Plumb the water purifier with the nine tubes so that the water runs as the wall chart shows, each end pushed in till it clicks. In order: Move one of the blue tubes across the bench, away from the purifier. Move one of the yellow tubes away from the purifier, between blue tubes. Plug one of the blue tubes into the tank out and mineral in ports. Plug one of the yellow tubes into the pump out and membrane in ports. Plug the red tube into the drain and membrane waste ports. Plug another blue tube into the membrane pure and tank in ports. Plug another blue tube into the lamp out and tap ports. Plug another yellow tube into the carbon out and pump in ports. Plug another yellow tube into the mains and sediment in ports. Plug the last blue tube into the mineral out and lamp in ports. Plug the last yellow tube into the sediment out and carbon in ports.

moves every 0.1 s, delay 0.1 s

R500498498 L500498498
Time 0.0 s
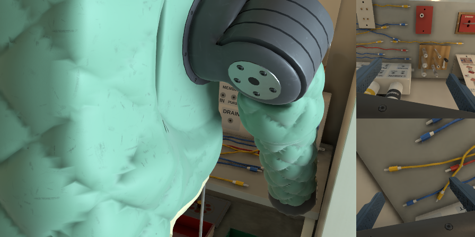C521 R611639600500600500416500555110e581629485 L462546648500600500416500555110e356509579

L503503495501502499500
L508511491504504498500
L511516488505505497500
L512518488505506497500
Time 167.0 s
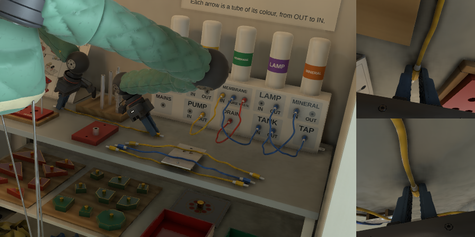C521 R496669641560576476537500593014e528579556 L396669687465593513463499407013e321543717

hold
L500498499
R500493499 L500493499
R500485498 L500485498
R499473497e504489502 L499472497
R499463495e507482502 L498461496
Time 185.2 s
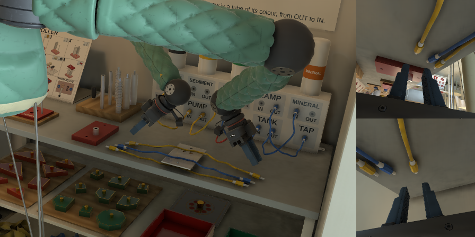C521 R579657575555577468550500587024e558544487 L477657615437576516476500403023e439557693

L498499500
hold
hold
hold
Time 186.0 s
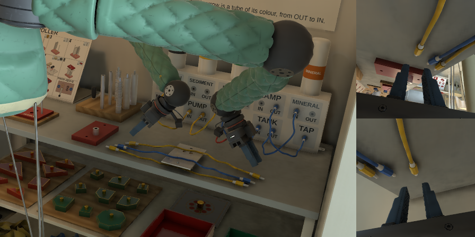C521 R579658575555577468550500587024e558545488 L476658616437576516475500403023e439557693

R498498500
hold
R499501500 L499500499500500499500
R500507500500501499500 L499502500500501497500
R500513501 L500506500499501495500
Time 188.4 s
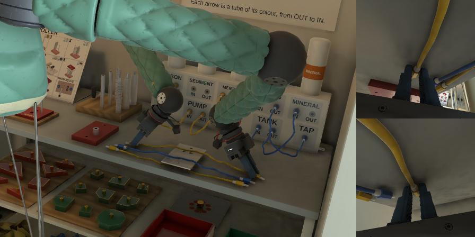C521 R579669576555577468551500586014e557551492 L477669616449585515472500404014e436562694

R497470505500498500500e502485501 L498470504501503499500
R495460510499494500500e502480504 L497461509501506499500
R490456519499488500500e502478506 L497456518502511498500
R487459526500484500500e502477508 L496460524503515498500
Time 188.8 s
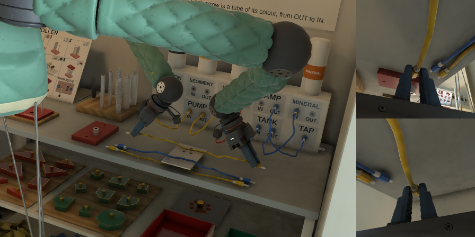C521 R579658578557577470547500588014e558544490 L477658618451585518468501405014e435554697

R486458532500481500500e501476511 L496461528504518497500e494465509
R486459533500481500500e500477511 L497462527504518497500e493464508
R485463532500481500500e501478512 L498465527504518497500e490467508
R484469530500481500500e499484513 L498470526504518497500e489470508
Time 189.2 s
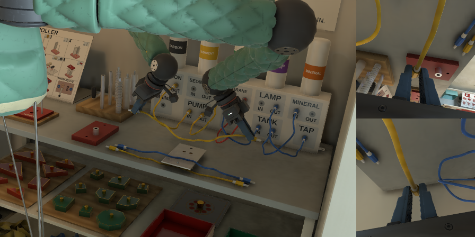C521 R573640591563577486522500598014e559532492 L476641629461586533446508416014e431538702

R483471533500481500500e499484513 L500472526504518497500
R481477533500481500500e498488516 L501477525504517497500
R479483533500481500500e498493517 L503482524504518497500
R479488533500481500500e498497516 L503488524504518497500
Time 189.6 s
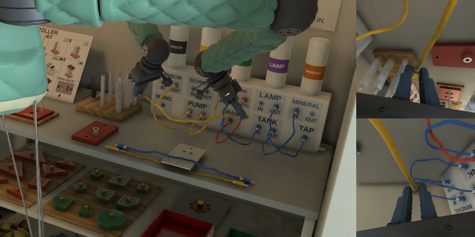C521 R567629605564577504493500600014e559524496 L477629640476585546426515434014e425525706

R478490534501480500500e497496520 L506490524504518496500
R475497534500480500500e497499522 L506497523503518496500
R474497534500481500500e497502521 L507500522503519496500
R473499534501481501500e496503522 L507504520504518497500
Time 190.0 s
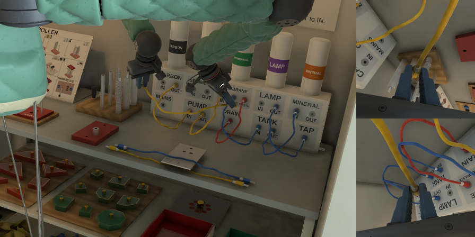C521 R558626620561576522465501594014e558521503 L480626651494583555412522457013e418518709

R473501534501481501500e496503523 L509508520504518497500e481516509
R472501535500480500500e495503525 L511512520504518496500e478523511
R470501535500480500500e495504526 L511518520504518496500e483515508
R469502534500481500500e494504526 L512521518503518496500e490511504
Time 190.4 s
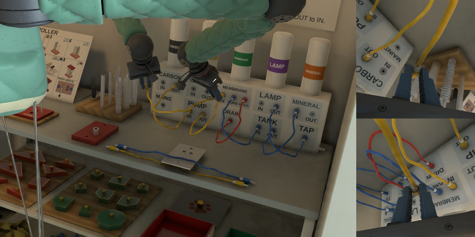C521 R546626636551577538440501580014e556521512 L484630660513580558405528484013e409521713

R469503534501481500500e493504527 L513524517503518496500e484522507
R468504533501481501500e492505528 L513527516504518496500e482529507
R467504534500480501500e491504530 L513530516504518497500e484530506
R468504534500481500500e489503531 L514530516503517497500e480532505
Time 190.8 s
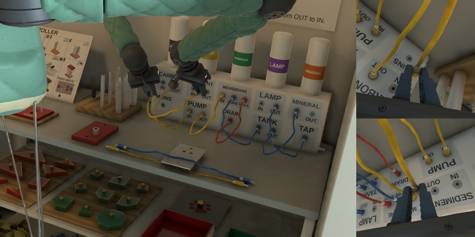C521 R533628651538577551420500560014e554521523 L490641668533576556406533511013e402528716

R474507532501484500500e489506532 L514530517503515497500e480534505
R483510528501489500500 L512528518502512497500e480534503
R493510521500493500500 L509521516501507498500e487525501
R500509511 L505513511e498513499
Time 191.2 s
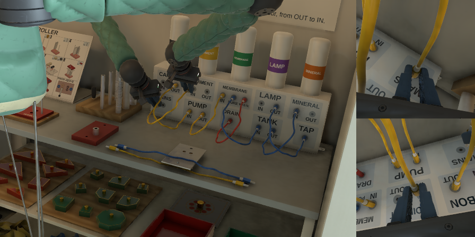C521 R523632666526577559408500539014e550522534 L496654676547572550412535532013e394541718

R502505503 L503505504500501499500
R501500499
hold
hold
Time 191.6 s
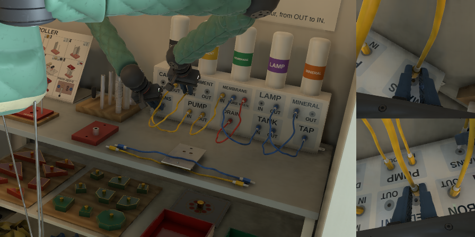C521 R523635670524577559407501537014e549523537 L497658679550571549414536535013e392544718

hold
hold
R500499498
R501499497 L501498498
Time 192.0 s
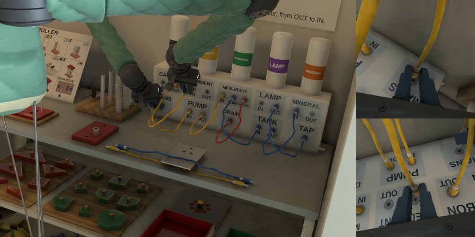C521 R523635670524577559407501537014e549523538 L497658680550571549414536535013e391544718

hold
L500498498
R499498498
hold
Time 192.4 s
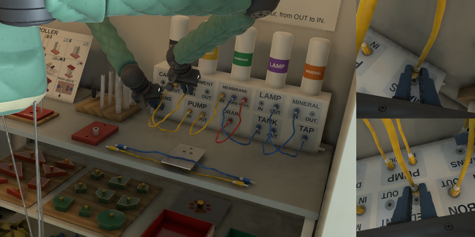C521 R523635669524577559407501537014e549523537 L498658679550571549414536535013e392544718

hold
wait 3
R502498498501500500500 L498498500
R504497499502500499500 L497498502
R505496500502500499500 L497498503
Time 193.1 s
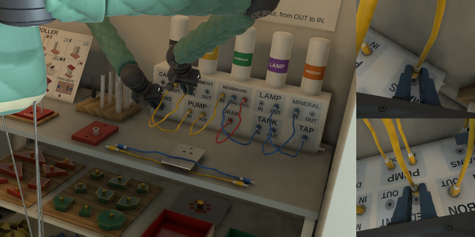C521 R524635669524577560407500537014e549524537 L497658679550572549414536535013e392544718

R504496501502500499500 L499498503
R502497502 L501498504
R501499504 L502498505
R502499506 L502498507
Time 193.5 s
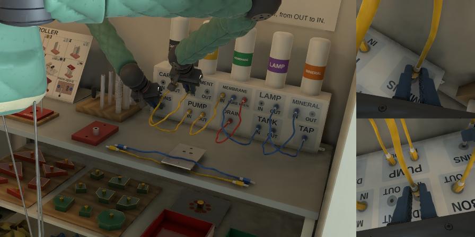C521 R526634670525575561407501537014e549525536 L497658682550571549414536535013e390544718

R503499507 L503498508
R504499510 L503499510
R505499511 L504499512500499500500
R505499510 L504499511
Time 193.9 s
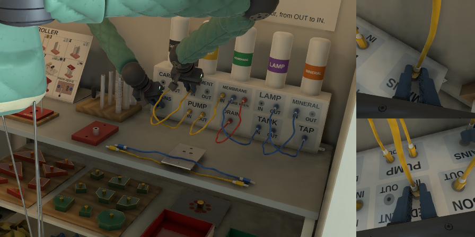C521 R527634674525575561407501537014e548525538 L498657685550572549414536535013e389543719

R505499511 L504499511
L503499509
L503499507
R503499503 L502500504
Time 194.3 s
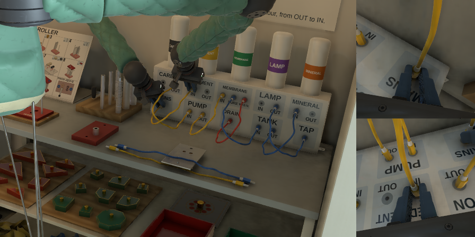C521 R527634675525576560407501537014e547524541 L499657686549573548413536535013e388543719

R502499501e500504500 L501500501
R501499500 L500499501e508501498
hold
hold
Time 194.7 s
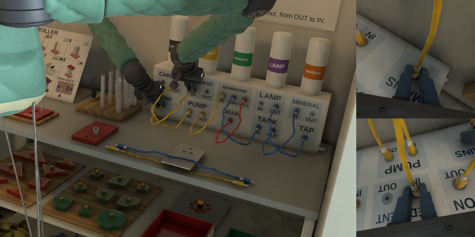C521 R527634675525575561407501537014e548524540 L499657686550572548414537535013e389543719

hold
R499498498500500500500 L499498498500500500500
hold
hold
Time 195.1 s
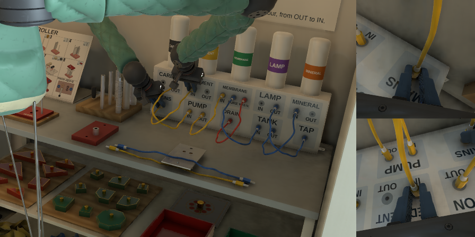C521 R527634675525575561407501537014e548524540 L499657686550572548414537535013e389542719

hold
R499497497 L499497498
hold
hold
hold
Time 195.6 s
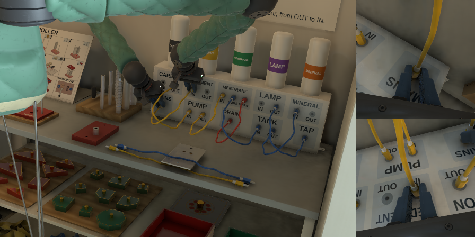C521 R527634675525575561407501537014e548524539 L499657686550572548414537535013e389542719

R499497497500500500510 L499497498500500500510
hold
hold
hold
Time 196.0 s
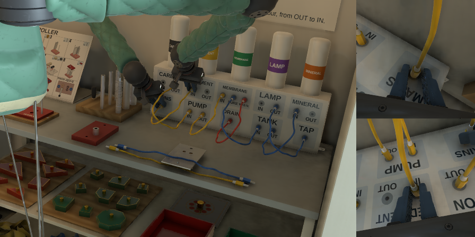C521 R527634675525576561407501537020e548524539 L499657686550572548414537535023e388542719

hold
R500497498501500500500 L499497498501500500500
R499493496 L496494497501499500500
R500487486501502500500 L490484490501497501500
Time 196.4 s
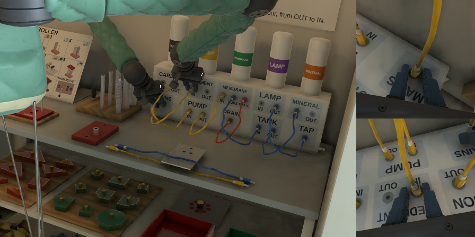C521 R527633674525575561407501537024e548524539 L498657686550572548414536535023e389542719

R502482474500505500500e506493485 L483473481500494501500
R511484463500510500500e509495477 L481467475499490502500
R520490457500515500500e510502474 L480467473499485504500
R526496455500518500500e509506475 L483469473499482505500
